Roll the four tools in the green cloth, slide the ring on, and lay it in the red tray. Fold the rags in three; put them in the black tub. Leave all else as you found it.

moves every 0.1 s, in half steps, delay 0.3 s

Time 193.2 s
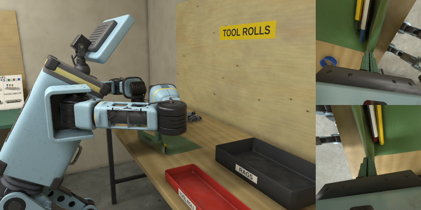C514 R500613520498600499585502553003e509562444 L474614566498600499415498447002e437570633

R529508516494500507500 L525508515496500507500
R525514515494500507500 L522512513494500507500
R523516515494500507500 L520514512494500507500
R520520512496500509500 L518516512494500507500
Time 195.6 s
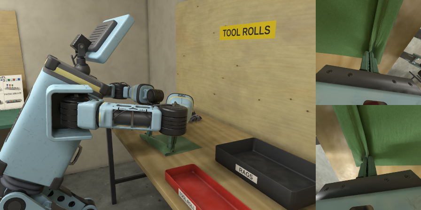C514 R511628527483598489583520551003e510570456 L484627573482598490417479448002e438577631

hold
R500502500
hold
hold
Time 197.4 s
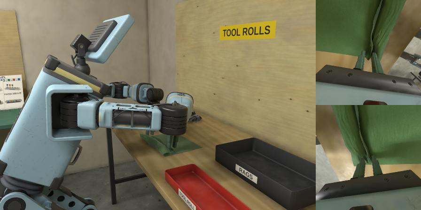C514 R512625527485598491584518552029e510568456 L485624573485598491416482448029e438575632

R481480510513502497510 L501480484499498485509
R479484512513500497500 L500486482497500487500
R479490512513500499500 L502492480496500489500
R476496516513500499500 L503498478496498489500
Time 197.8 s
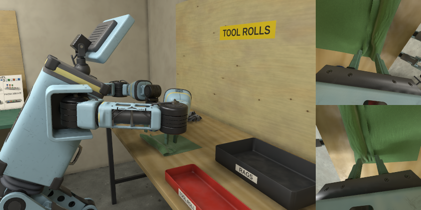C514 R510620529488599498585511552048e510567453 L485619571493599491416490447048e438573633

R476502517511500498500 L502502472498498489503
R474504517511502498500 L504504470496500489500
R472506517511502498504 L505506468496500489500
R477506514510500500500 L503504474496500491500
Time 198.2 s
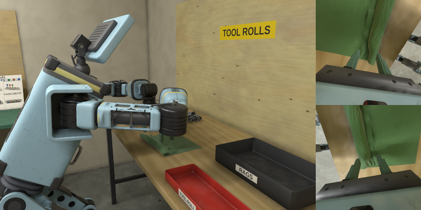C514 R504619533491599508585504553048e510568451 L486619565503599488415496447051e438574633

R483504511508500502500 L502504480497500493500
hold
R498500502
Re500492498 L500500500
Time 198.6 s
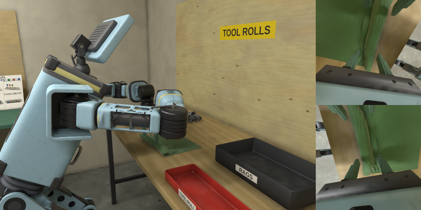C514 R500620535491599514585500552052e510570451 L486620560509599486415500447051e439576631

hold
hold
hold
R500504500 L500504500
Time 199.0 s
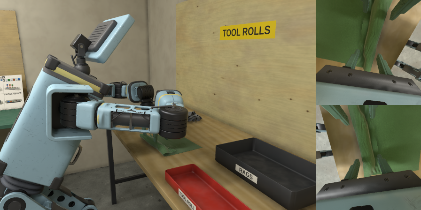C514 R499620536491599515585500552052e510569450 L486620560509599486415500447051e439576631

R500508500 L500508500
R500514500 L500514498
R498520500 L500520498
R498522498 L498522498
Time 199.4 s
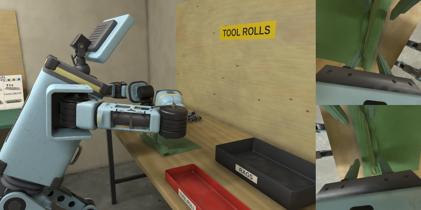C514 R499621536491599515585500552052e510569450 L486621560509599486415500447051e439576631

R498522498 L500522498
R500520500 L500520498e497504504
R500516500500500498497 L500516500500500500497
R500512500 L500512500
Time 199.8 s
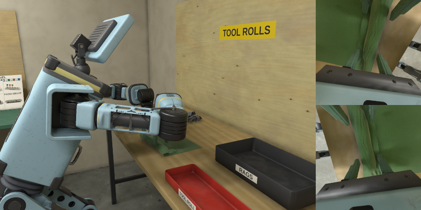C514 R499626535491599514585500552052e509572450 L486626559509599486415500447051e438579631

R500510500500500500496 L500510500500500500495
R500508500 L500508500
R500508500 L500506500500500500497
R500506500 L500504500
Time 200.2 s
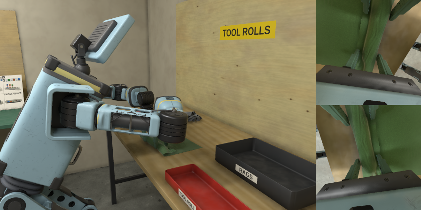C514 R499629535491599515585500552048e509573450 L486628559509599486415500447046e438579631

L500504500
hold
R500500500500500500497
hold
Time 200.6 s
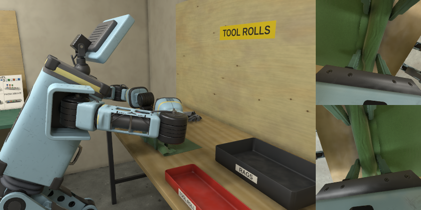C514 R499630535491599515585500552048e509574450 L486629559509599486415500447044e438580630

hold
hold
hold
R500498500500500500507 L500496500500500500506
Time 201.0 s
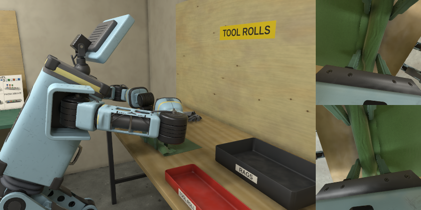C514 R499630535491599515585500552045e509574450 L486629559509599486415500447044e438580631

R500494500 L500492500
R500484500 L500484500
R500476498 L500478502
R503468496 L501470504
R505466497 L501466504502500500500
R507468497498500500500 L501468504
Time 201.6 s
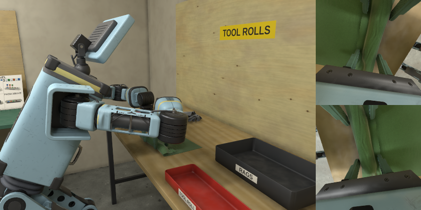C514 R499627535491599515585500552052e509573450 L486627559509599486415500447050e438578631

R507478497496500497495 L501476506502500500496
R513488499 L506488511504500503500
R523496499496500497496e501488504 L515498517504500503496
R536500501495500497500e502488509 L523502527504500503500
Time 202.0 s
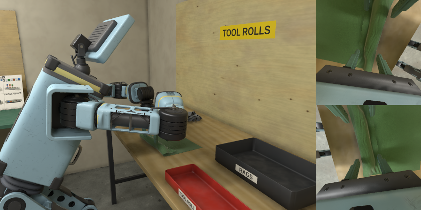C514 R500620534492599513585500552047e510570450 L486620561509599487415501447046e439575631

R546502503495500497496e503490517 L531502537505500503496
R554502507495500497500 L538500543507500504500
R560500508493500494496 L542500543507500504496
R564500507493500494500 L546500546507500506500
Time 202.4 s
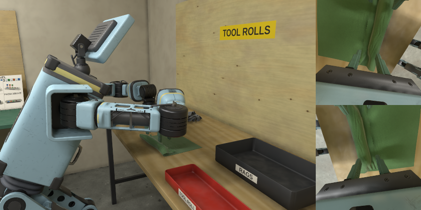C514 R506620535494599511585500552039e510567452 L490619565507599489415500447039e439574631

R562500509493500494495 L545502548507500504496e510484490
R557500510495500497500 L542500543505500503500
R551502511495500497500 L539500539505500503500
R547506512 L534506534
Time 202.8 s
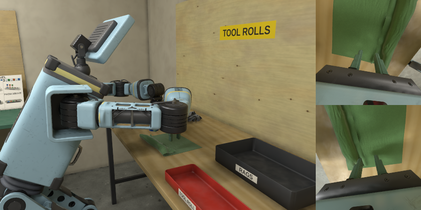C514 R519620536497600506585500552030e511566457 L499619575503600495415500447031e441571629

R544508513498500498500 L535508530504500501500
R542512513498500498500 L533514529
R542516513496500497500 L533518529504500501497
R538520512496500497500 L531520527504500501497
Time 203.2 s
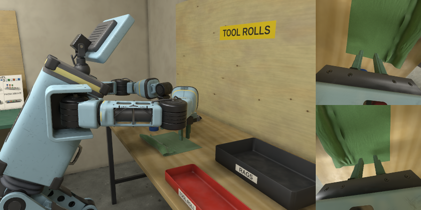C514 R530620538498600502585500552030e511566463 L508620583501600498415500447030e443570626

R532520511 L528518522
R525514509500500498500 L519514516
R517508506 L512510511
R507504504 L507506506
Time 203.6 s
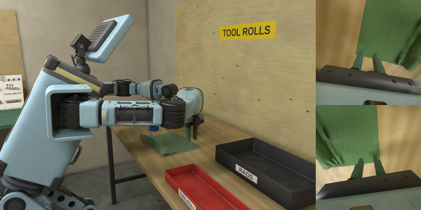C514 R539624541499600500585501553030e510568470 L515623589500600500415500447027e446571623

hold
L500500500
hold
hold
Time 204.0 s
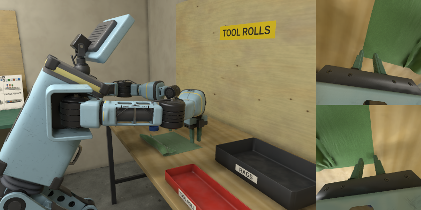C514 R542626542500600501585500553030e510568471 L517625591500600500415500447027e446572622

R500504500 L500504500
R500510500 L500510500
R500516500498500500500 L500516500
R500518500 L500516500
R500518500e500502502 L500514500
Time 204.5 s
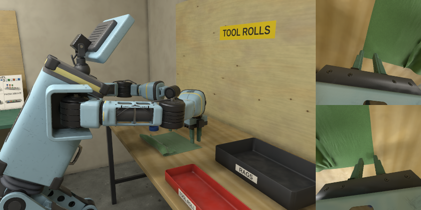C514 R542627542500600501585500553030e510569471 L517626591500600500415500447027e446573622

R500514500 L500512500
hold
hold
hold
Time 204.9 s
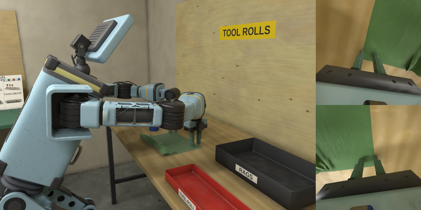C514 R542630542500600500585500553030e510570472 L517629591500600500415500447027e446574622

R500502500 L500502500
R500504500 L500504500
R500504500 L500506500
R500504500 L500506500
R500506500
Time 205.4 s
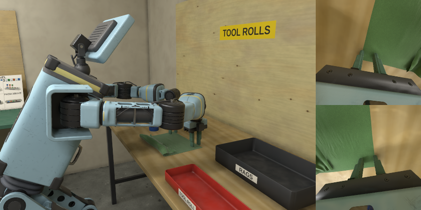C514 R542631542500600500585500553030e509570472 L517630591501600500415501447027e446574622

R500506500
R502506500500500500497
R502506500500500500496
R500506500500500500495 L500506500500500502494
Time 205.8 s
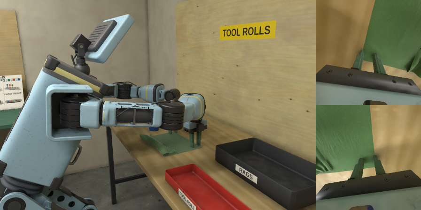C514 R542631542500600500585500553030e509570472 L517630591501600500415501447027e446575622

hold
hold
hold
R500506498500500500496 L500506500500500500496
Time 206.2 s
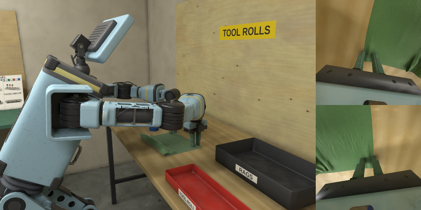C514 R542631542500600500585500553022e509570472 L517630591500600500415500447022e446575621

L498506498
R498506498500500500495 L496506497500500500495
R496504497 L496506497
R496506497500500500497 L496506499500500502497
R496506497 L494506499
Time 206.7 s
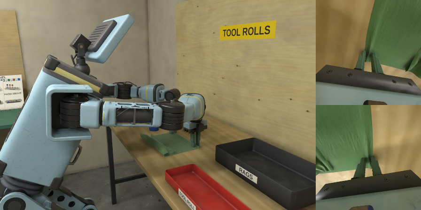C514 R541631542500600500585500553014e509570472 L517630591501600500415501447013e446575622

R496506497500500500497 L495506497500500502497
R497506495
R497506495500500500495 L496506497500500500495
R496506497 L495506497
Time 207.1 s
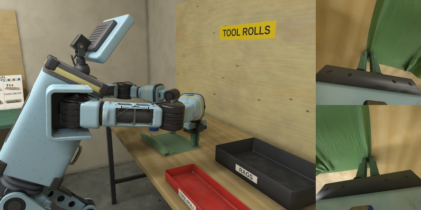C514 R541631542500600500585500553005e510571471 L516630590500600500415500447005e446575622

R496506497
R495506497 L496506499
L496506499
hold
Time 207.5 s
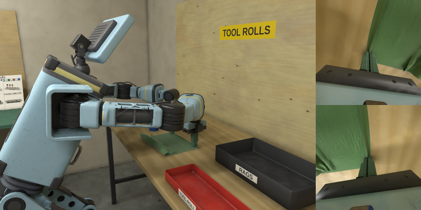C514 R540631541501600500585499553002e510571470 L516630590501600500415501447002e446575622

hold
hold
hold
hold
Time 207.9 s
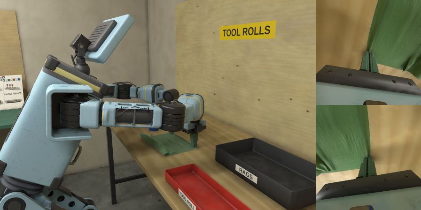C514 R540631541501600500585499553002e510571470 L515630590501600500415501447002e445575623

R498504500500500502500 L498506500500502502500
R498502498499500504500 L498502500
R498494498 L498496500
R498484498 L496486499
R496472497 L494472499
R495464497 L493462496
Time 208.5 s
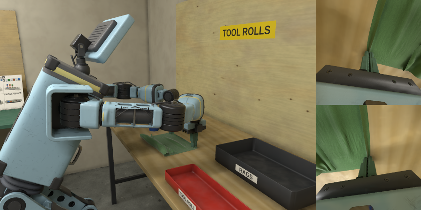C514 R540631541499600500585501553002e510571470 L515630590500600500415500448002e445575623

R491458494 L491454494
R488454491 L488450491
R482450488 L482446490
R478446487 L476442487
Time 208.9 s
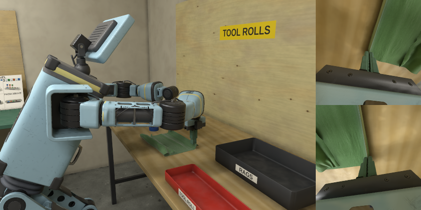C514 R538623540499600500585501553002e510567468 L513622589500600500415500448002e445572624

R475448485e501470476 L473444484
R473454482 L471450482
R470456479 L468454479e496474507
R466462479500500500500 L464460478e496476507
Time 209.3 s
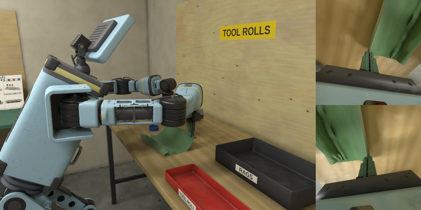C514 R534614538499600500585500553002e511562464 L509612586500600500415500448002e444567626

R462464476502500498500 L458460475502500498500e494478509
R459470473503500496500 L455464472503500496500e487470516
R457474473504500493500 L451470469503500495500e487460514
R455480472506500491500 L449478469506500493500e487468512
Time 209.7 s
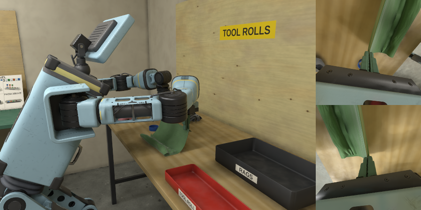C514 R527605533500600500585500552002e511558457 L502602582500600501415500448002e442562629

R453488470506500493500 L447486469506500491500
R451496469506500493500 L447494469504500493500
R453500470504500493500 L450498467504500493500
R453500470504500493500 L450500467506500493500
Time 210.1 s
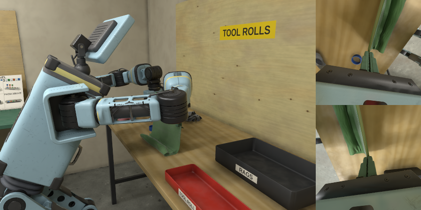C514 R516599526507600505585492552002e509556447 L490596574507600505415508448002e439555631

R455504470504500493500 L450504467506500493500
R455512472506500493500e492502470 L449512469506500493500
R458518475505500495500e492502470 L453520472504500493500e506500493
R462524476503498495500 L457526473504500493500e508502489
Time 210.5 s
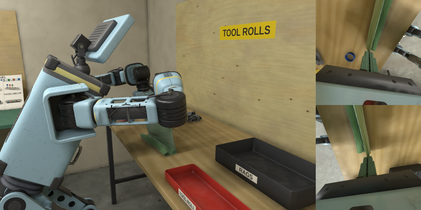C514 R506599520513599508584485552002e508557440 L478596567513599508416515448002e439555631

R464530476504498493500 L459534473504500493500e511508488
R466538479504500493500 L460542475503500495500e513516484
R471534482503500495500 L468538479503500496500
R478528487503500496500 L475532485503500496500
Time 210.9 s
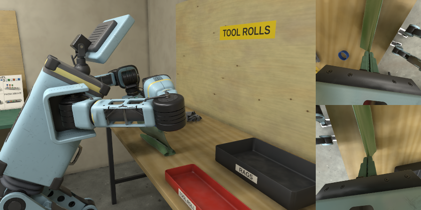C514 R499603515517598511583480552002e506558434 L470601562518598511417521449002e441556629

R487516493502500498500 L485520493
hold
R500500500 L500500500
hold
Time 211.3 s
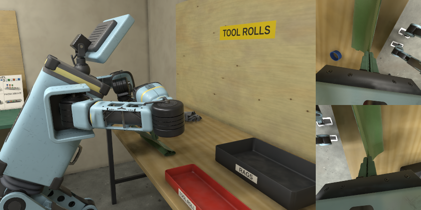C514 R493610512521597513582475551002e505561431 L463608558521597514418525449002e443559627

hold
R498506498498500502500 L496506497
R495514495497500505500 L493514496500500502500
R489522494496500507500 L487526493
R488528491494500507500 L484532490497500504500
